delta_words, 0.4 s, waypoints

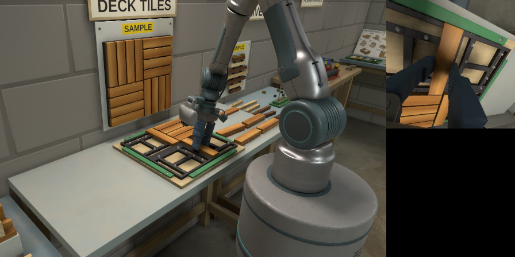R 43 538 978, -17 97 -20, -64 -26 -72, 34. Base. Camera 582, 2 43 90, 100 -5 0

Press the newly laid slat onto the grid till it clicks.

R up 3 tipaway 1 tipright 1 open 15 B500500500
